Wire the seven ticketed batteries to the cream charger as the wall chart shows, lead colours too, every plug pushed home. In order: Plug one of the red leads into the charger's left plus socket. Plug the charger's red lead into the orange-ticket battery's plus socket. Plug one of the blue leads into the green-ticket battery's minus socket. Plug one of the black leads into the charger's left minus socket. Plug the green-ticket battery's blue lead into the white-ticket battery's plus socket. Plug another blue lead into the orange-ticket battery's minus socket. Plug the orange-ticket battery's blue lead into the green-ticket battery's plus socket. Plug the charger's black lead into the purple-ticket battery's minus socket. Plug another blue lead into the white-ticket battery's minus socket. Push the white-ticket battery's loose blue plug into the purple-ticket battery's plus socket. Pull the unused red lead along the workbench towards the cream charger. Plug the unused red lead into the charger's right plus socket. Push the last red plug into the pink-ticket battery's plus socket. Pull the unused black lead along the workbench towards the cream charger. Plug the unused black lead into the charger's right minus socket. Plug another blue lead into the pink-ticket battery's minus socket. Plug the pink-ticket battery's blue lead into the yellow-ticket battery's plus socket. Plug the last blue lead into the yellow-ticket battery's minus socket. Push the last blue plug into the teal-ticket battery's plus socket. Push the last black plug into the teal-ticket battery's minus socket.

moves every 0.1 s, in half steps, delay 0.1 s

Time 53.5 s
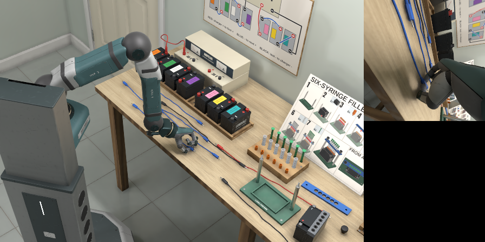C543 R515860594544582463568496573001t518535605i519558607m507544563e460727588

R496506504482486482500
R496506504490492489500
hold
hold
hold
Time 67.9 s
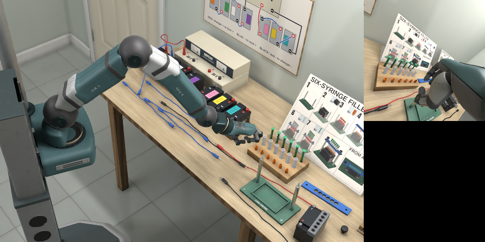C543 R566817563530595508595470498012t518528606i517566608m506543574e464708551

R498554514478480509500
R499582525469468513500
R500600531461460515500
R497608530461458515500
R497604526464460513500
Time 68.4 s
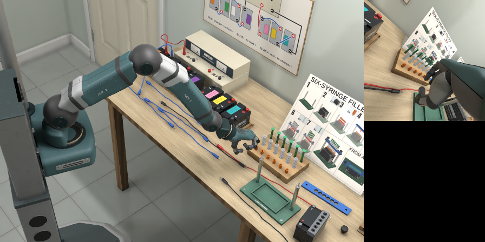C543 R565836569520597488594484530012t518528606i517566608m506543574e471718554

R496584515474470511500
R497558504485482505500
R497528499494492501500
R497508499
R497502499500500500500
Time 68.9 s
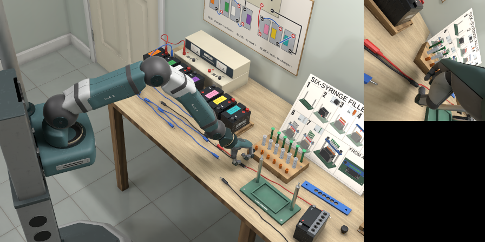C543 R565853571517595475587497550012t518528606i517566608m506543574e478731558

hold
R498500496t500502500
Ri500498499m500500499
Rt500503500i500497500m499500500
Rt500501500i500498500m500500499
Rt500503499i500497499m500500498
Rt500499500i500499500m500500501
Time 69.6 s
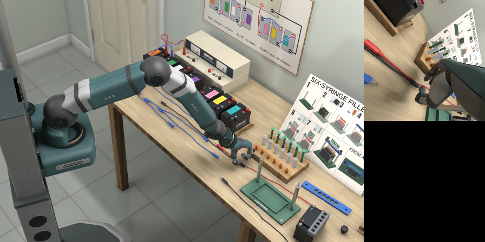C543 R565853572517595475587497550007t518531606i518563607m506543573e478731558

R498504496t500502499i500497499m500500499
R498520501500498500500t500499500i500500501m500500502
R496536504t500500501
R496538502t500499501
R497532499t500504500i500495500
R496518497t500505500
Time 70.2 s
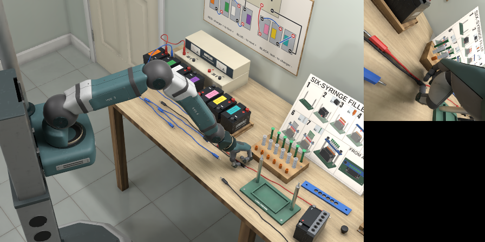C543 R565859573517595475586498551007t518531606i518563608m506543574e480736559

R496508497
Rt500498500i500495500
hold
hold
Ri500495500
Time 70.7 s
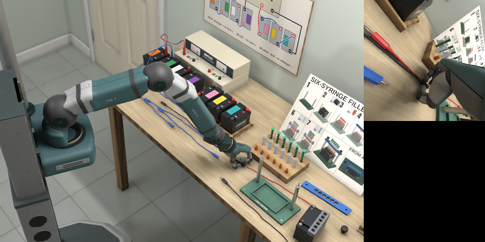C543 R565861573518595475586497551003t517532606i518558608m506543574e481738559

hold
Ri500495500
hold
hold
Rt500502499i500498499
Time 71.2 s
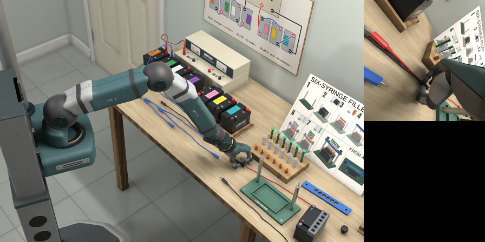C543 R565860573518595475586497551003t517531606i519556608m506543574e481738559

Rt501504498i501496498m500500498
Rt501506498i501494497m500500497
Rm500500497
Rt500505498m500500497
Rm500500497
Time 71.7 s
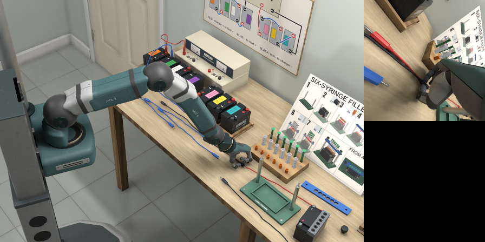C543 R565861573518595475586497551001t518534606i519556608m506543572e481738559

Rm500500497
hold
Rm500500497
R497508495498498501500
R497506495492490497500
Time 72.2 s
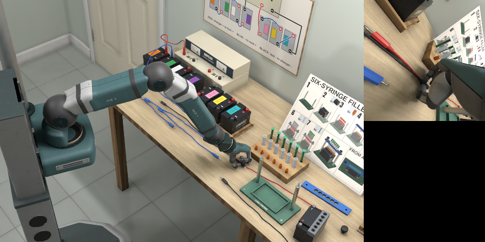C543 R565860573518595475586497551000t518535605i519556608m506543567e481738559

R496506496485480492500i501493497m500500497
R496506496477474485500
R496506496474470479500
R496506496472468476500m500501499
R496506496471470472500
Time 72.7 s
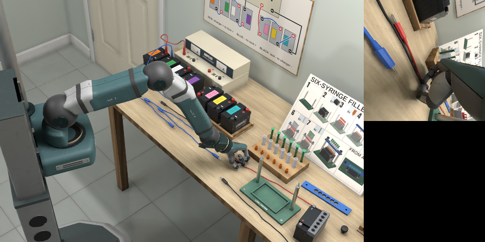C543 R565860573537586465573497569000t518535605i519556608m507543564e480738560

R497506495472474471500
R497506495475478472500
R497506495481484476500
R497506495487490482500
R497506495493494490500
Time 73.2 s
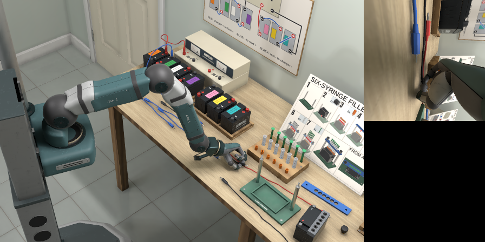C543 R566859573563565459557497582001t518535605i518556608m507544563e481741562

hold
hold
Rt501506498i502491496
R499502494t501511494i503486492m500500501
R499480494t502516492i504482489
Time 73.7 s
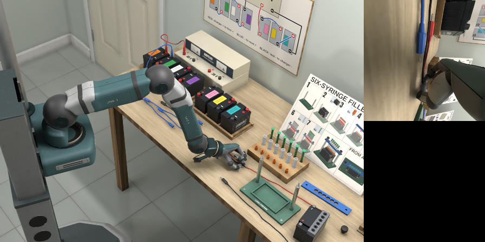C543 R566859573566563458555497583001t518535605i519556608m507544563e482742562

R499456494t501516491m500501500
R498444496500500500500t501515492i503484490m500501499
R498448496t501511495i503488493m500501498
R498470496t501507497i502491495
hold
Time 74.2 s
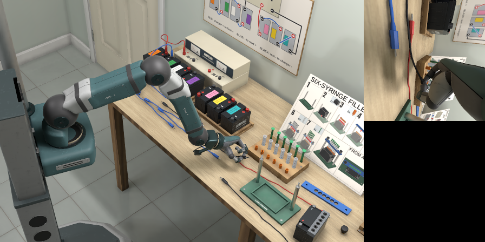C543 R566848573566563458555497583000t518535605i519555608m507545563e478733561

R500500496t500507497
hold
hold
hold
hold
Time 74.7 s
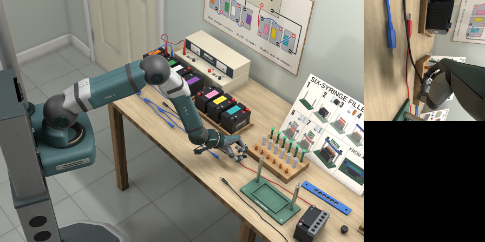C543 R566847573566563458556497583001t517535606i520555609m507545562e478732561

R498496496
R498474496
R497446499501500502500
R486420512501498502500
R472404525500494500500
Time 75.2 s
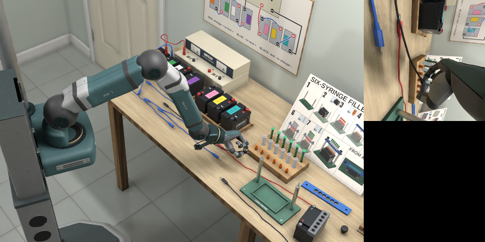C543 R566839573565563458555498583001t517535606i520555609m507545562e476727561

R462398536500492500500t502508496i500490494m500500501
R456400546500490500500t502510495i501488493
R451402551500488500500t502512494i502487491
R451404553500488500500t502513493i503485490
R451404553500488500500t502515492i504484489
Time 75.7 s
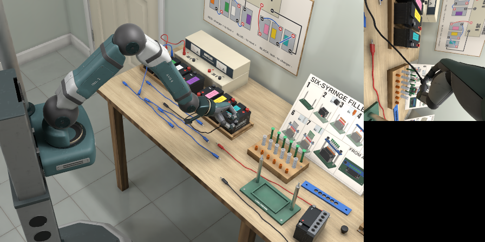C543 R554811586569563465547497588001t518535606i519555609m507545563e459705562

R451404553501488502500t502517491i504483488
R451402555501488502500
R451402555500486500500
R450404556500486500500
R450404556500486500500
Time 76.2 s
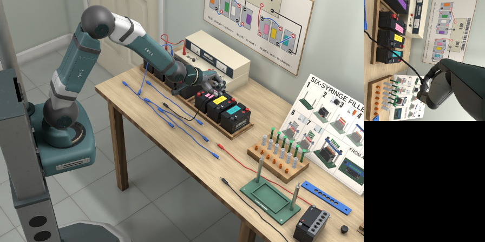C543 R541785601573563473536498593000t518535605i519555608m507545563e436689561

R451402555501486502500
R452404553501486502500
R454404552501486502500
R454410552504486503500
R451434558512490507500
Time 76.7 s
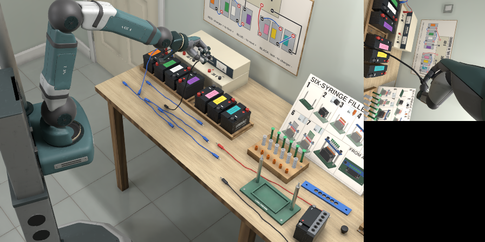C543 R526758618576563483524498597000t518535605i519555608m507545563e417682555

R449468559522494514500
R456520551532500520500
R460566545539508525500
R463590543540510527500
R464598540538512528500
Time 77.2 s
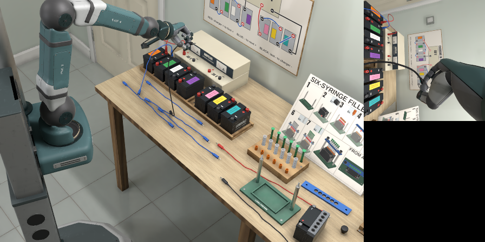C543 R510761637564577500528477593000t518535605i519555608m507545563e412681555

R467598537537512531500
R469598536537512531500
R467598537537512531500
R467598537536512531500
R467600537536510531500
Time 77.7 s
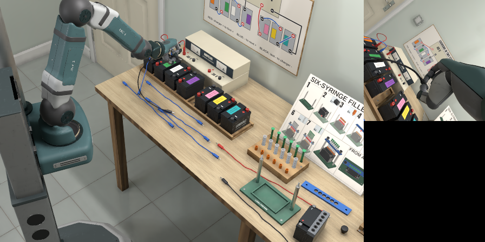C543 R497788652541589522548459577000t518535605i519555608m507545563e423686569

R469600537537510533500
R469600537535512534500
R471598541534510537500
R480592550536514540500
R496582560539516543500
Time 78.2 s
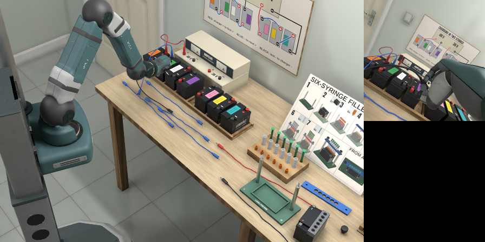C543 R484815667516587546571457556000t518535605i519555608m507545563e435700589

R524558571540520545500
R550530578540524545500
R570506579537524544500
R585492581536524542500
R589486581536524542500
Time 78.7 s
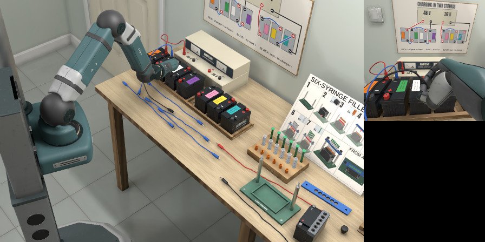C543 R491825693495567574594479525000t518535605i519555608m507545563e442719605

R591488580534524541500
R588498579531520536500
R586508576527516531500
R574520559517512521500
R560528544510506511500
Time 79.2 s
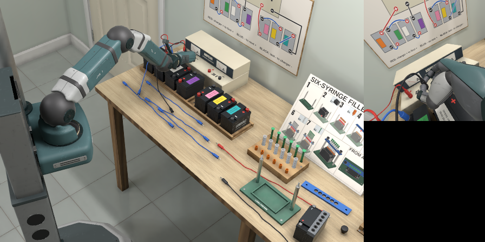C543 R509824719492542590599509505000t518535605i519555608m507545563e448740612

R548528530506502504500
R540522518504500503500
R529510504503500501500
R520500490
Rt502515492i503484489
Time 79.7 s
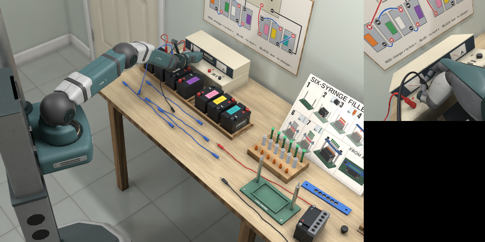C543 R516831728492538592599513503000t518535605i519555608m507545563e450759616

Rt502511495i503488493m500500499
R512500488499498498500t502507497i502491495
R516504483500498491500
R522508480501496484500t501507497
R518508482500496487500
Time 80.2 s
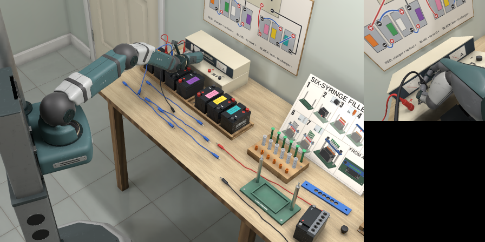C543 R518831727494539592600508504001t518535606i520555609m507545562e451760615

R512506488
R508506489
R508506489
R509508487
R509508487
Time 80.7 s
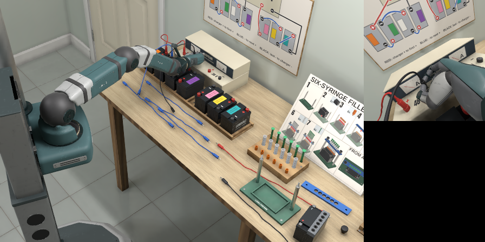C543 R519833727495539592600503504001t518535606i520555609m507545562e451763615

R508508489t501509496i500489493m500500501
Rt502511495i501487492
Rt501513493i500486490
Rt501514493i499485489
Rt502516491i503483488
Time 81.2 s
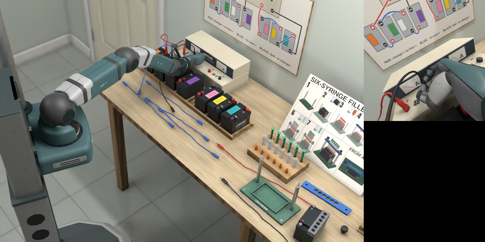C543 R519833727495539592600503504000t518535605i519555609m507545563e451764615

Rt502517491
R507506488
R507500488
R509492487
R508490489501500502500t502515492i504484489
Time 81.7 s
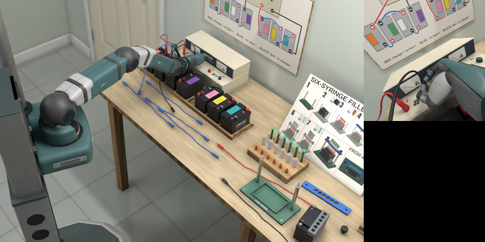C543 R519833727495539592600503504000t518535605i519555609m507545563e451763615

R505496488500500504500t502511495i503488492m500500499
Rt501507497i502491495
R508502489
R508506489
R508506489
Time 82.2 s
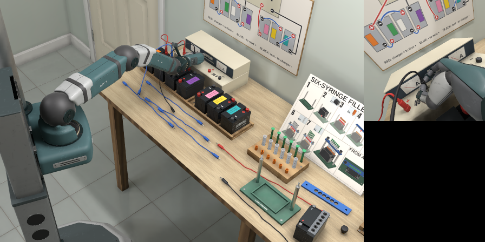C543 R518832727494540592600505504001t518535606i519555609m507545562e451762615

R508506489
R510508488
hold
hold
Rt501509496i501489493m500500501
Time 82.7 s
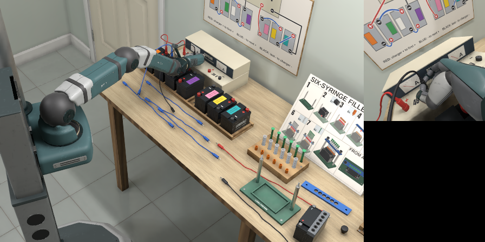C543 R519834727494539592600505504001t519535606i520555609m507545562e451763615

Rt501511495i502487492
R508502489502498499500t501513493i501485489
R508504489500496491500t502515492i501484488
R507510488499494485500t502517491i503483487
R507514488500496487500i503483488
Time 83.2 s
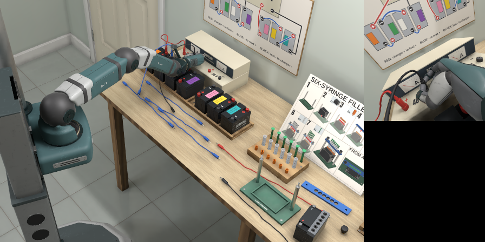C543 R519834727495540592600501505000t519535605i519555608m507545563e451764615

R507518488501496493500
R505520488500498496500
R505524487498498496500
R505530487499498498500
R505534487
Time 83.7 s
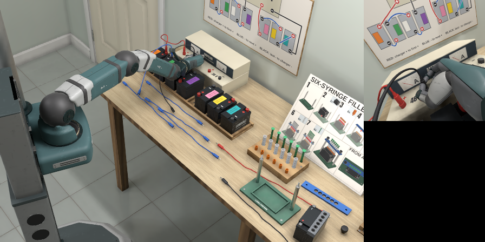C543 R518836727496539592600493507000t521535605i519555608m507545563e451768615

R505532487
R504526485
hold
hold
R507512488498498501500t499508496i501491495
R510500488t499500500i500499500
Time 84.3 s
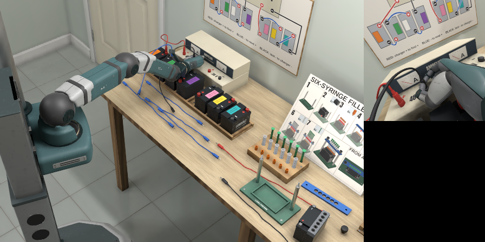C543 R518837727496539592599493507000t521535605i519555608m507545563e451770615

R512498488500500500500t500498500i500502500
Rt500496502i500504500
Rt499493499i499510499m500499503
R508498485t497492500i499510499m500499506
R507488465t496492500i499506499
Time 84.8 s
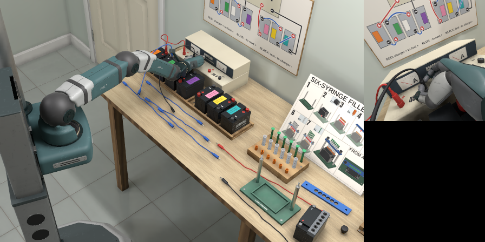C543 R519837726496540591599493507007t521530607i519560608m507545563e451768615

R507476438503504501500t498500501m500500506
R509466409501506502500m500500505
R509464386498508501500t500504500m500499505
R507470374496508500500
R504482369493508499500
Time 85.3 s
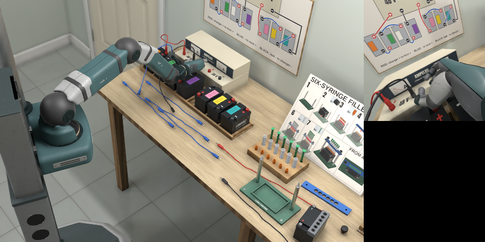C543 R519830709501540592600493502013t518527607i518566607m507544573e454748611

R501490366490508498500
R501492366488508499500
R501492366489510501500
R502492365489510501500
R503494362489510501500
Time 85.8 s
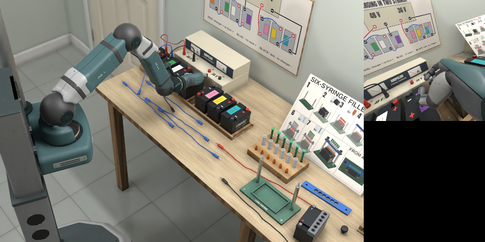C543 R518826675511548587599491493012t518528606i518566607m507543574e456728599

R502494360489512501500
R503492362489512501500
R503492362490514503500
R502494360490516503500
R503494358490516503500
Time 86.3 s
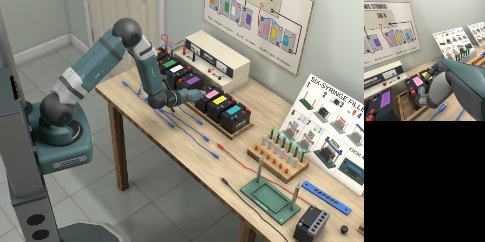C543 R517824642521557580598490481012t518528606i518566607m507543574e458716586

R503494356490518503500
R503494356490518503500
R504494355489520505500
R503492353491520504500
R501492352491522504500
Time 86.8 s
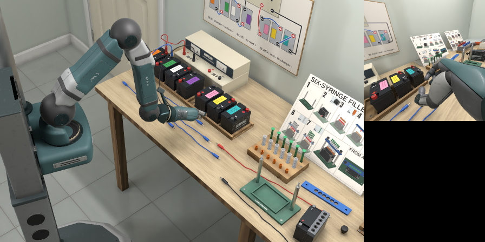C543 R516822608532565569593491465012t518528606i518566607m507543574e458707570

R499494353491522504500
R498494352491524504500
R496492352492526506500
R494492353492526506500
R491492355492526506500
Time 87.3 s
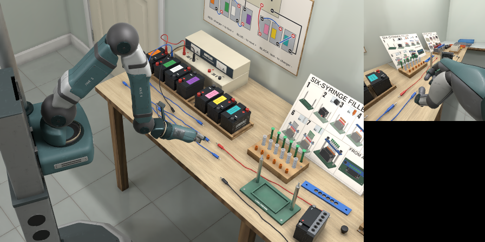C543 R516821573543571555584491446012t518528606i518566607m507543574e456701554

R490492358492526506500
R486490360493528508500
R483490361493528508500
R485490365493526508500
R489492365493526508500
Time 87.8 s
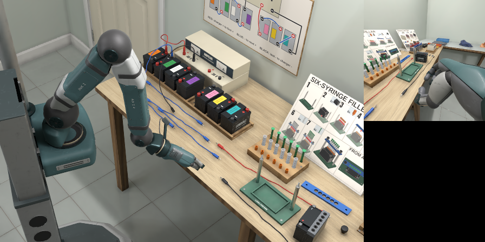C543 R516818538550578539568492427012t518528606i518566607m507543574e449695538

R492494370495524509500
R492496393496518506500
R491498419497512504500
R491498451499506503500
R491498473
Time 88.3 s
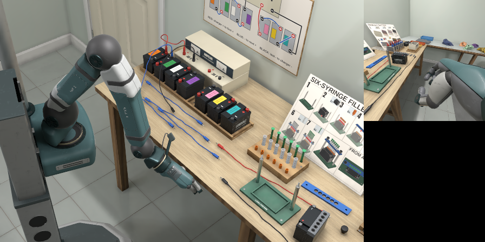C543 R515817512551582526554493416012t518528606i518566607m507543574e444694529

R492500484
R494502487500500500500
hold
hold
R492502488
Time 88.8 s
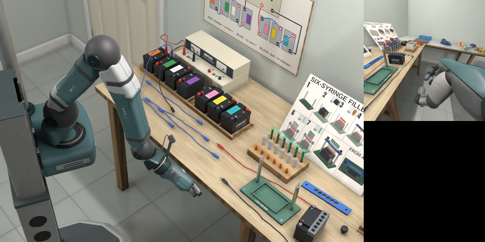C543 R515817510551582525553493416012t518528606i518566607m507543574e443693528

R493502486
hold
hold
R493502490
hold
